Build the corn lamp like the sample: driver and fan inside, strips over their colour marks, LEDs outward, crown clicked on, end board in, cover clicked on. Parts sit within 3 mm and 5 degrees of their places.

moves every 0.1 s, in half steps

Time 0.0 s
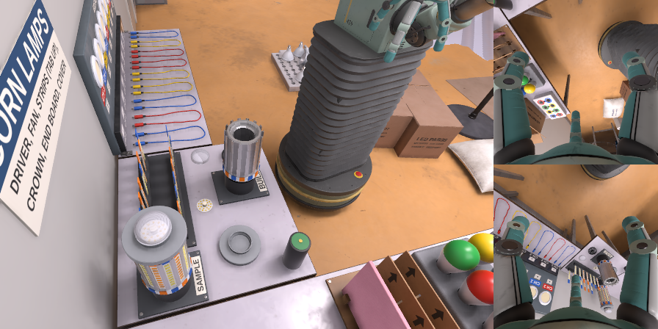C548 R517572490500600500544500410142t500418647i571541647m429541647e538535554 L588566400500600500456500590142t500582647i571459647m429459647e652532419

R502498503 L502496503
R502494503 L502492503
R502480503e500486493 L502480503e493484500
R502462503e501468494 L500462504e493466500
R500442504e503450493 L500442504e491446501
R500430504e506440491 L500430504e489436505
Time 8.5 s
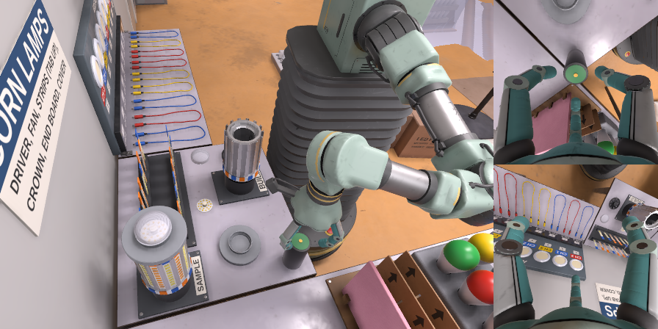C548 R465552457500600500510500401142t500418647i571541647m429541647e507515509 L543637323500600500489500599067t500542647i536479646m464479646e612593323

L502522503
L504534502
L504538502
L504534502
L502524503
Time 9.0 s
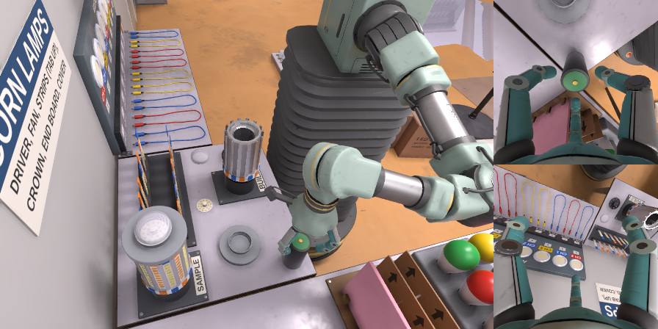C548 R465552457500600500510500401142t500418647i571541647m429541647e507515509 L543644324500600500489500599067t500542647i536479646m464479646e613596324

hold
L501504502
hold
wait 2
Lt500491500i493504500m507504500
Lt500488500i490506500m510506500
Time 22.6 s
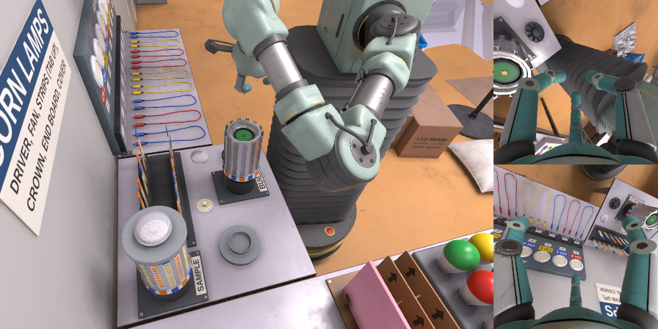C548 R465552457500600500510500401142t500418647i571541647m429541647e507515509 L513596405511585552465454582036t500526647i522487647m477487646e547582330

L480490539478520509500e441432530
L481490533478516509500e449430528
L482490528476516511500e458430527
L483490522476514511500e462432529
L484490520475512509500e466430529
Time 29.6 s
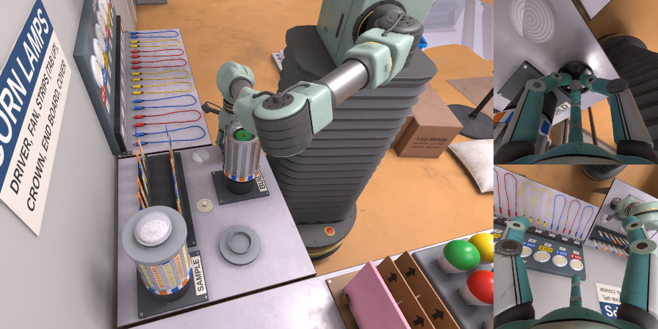C548 R465552457500600500510500401142t500418647i571541647m429541647e507515509 L502658409500600500489500599016t500515646i514492646m486492646e525580346

L501360502
L502344503
L504340502
L503338498
L508346486
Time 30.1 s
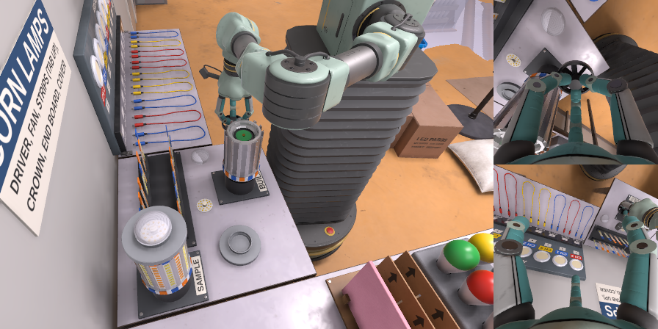C548 R465552457500600500510500401142t500418647i571541647m429541647e507515509 L502629409500600500489500599016t500515646i514492646m486492646e527561344

L512356466
L520382438
L527414407
L530448391
L531476388
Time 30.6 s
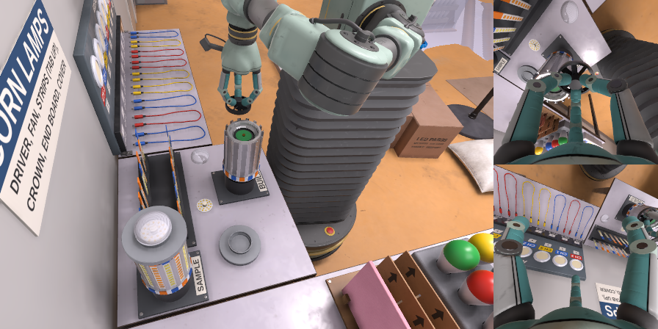C548 R465552457500600500510500401142t500418647i571541647m429541647e507515509 L505606395500600500489500599016t500515646i514492646m486492646e541549335

L528498406
L521514432
L512518459
L505516482
hold
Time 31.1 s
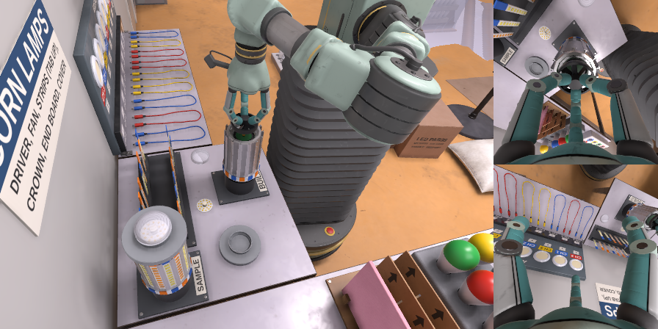C548 R465552457500600500510500401142t500418647i571541647m429541647e507515509 L509608381500600501489500599016t500515646i514492646m486492646e554552327

L503504501
hold
L504500502
hold
hold
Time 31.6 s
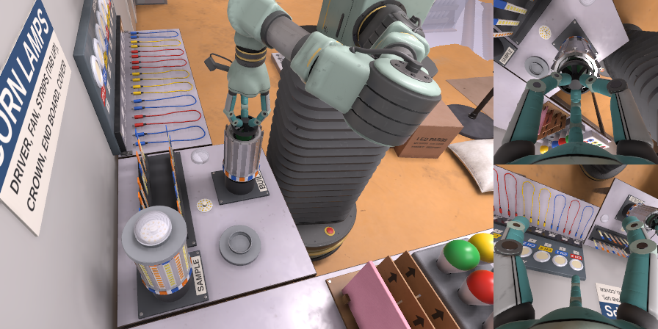C548 R465552457500600500510500401142t500418647i571541647m429541647e507515509 L509609381500600500489500599016t500515646i514492646m486492646e554553327

hold
L502498503
L502500503
L502504503
L502508503
L502518503
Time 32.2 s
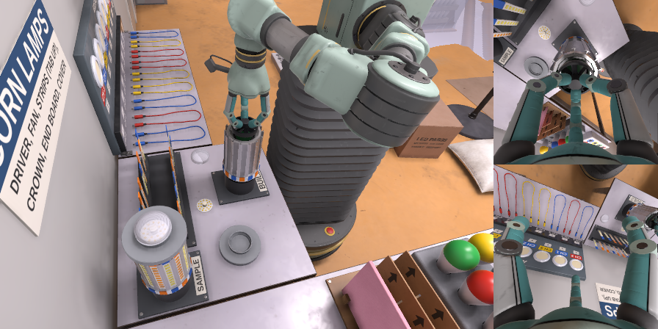C548 R465552457500600500510500401142t500418647i571541647m429541647e507515509 L509610381500600500489500599016t500515646i514492646m486492646e554553327

L502524503
L502522503
L501516502
hold
hold
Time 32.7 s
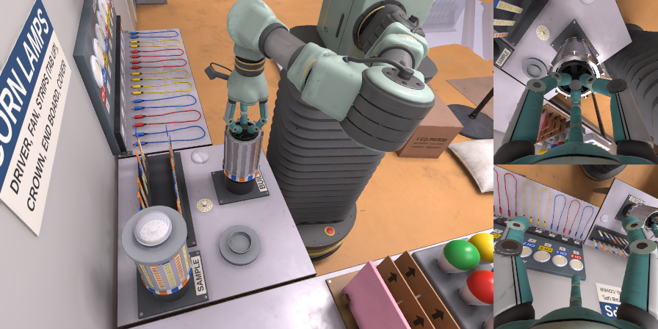C548 R465552457500600500510500401142t500418647i571541647m429541647e507515509 L509614381500600500489500599016t500515646i514492646m486492646e553555327

hold
L502498503t500490495i486509492m514508492
Lt500496499i495503498m505503498
Lt500501500i501500500m499500500
Lt500502500i502499500m498499500
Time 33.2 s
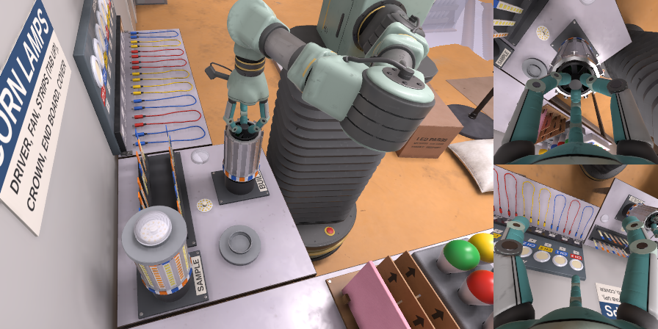C548 R465552457500600500510500401142t500418647i571541647m429541647e507515509 L509614381500600500489500599019t500517646i515491646m485492646e553555327

L501492502t500503500i503498500m497498500
L503482501t500503500i503498500m497498500
L501468502t500503500
L502460503t500503500i502499500m498499500
L502460503i502499500m498499500
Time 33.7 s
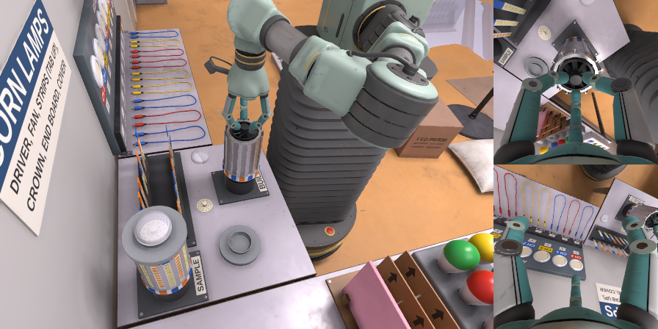C548 R465552457500600500510500401142t500418647i571541647m429541647e507515509 L509610381500600500489500599027t500521646i519489646m481490646e554554327

L504466502t500502500
L504478502
hold
hold
Lm500499500
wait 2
L497500495500502500500t500496500i496502500m503502500
